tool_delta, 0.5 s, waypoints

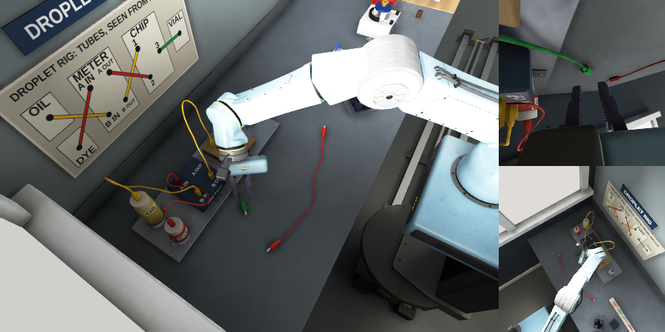R -69 648 316, 5 77 -64, 100 0 8, 22. Camera 1545, -5 85 52, 100 6 0

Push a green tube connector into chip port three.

R508499534498499498503
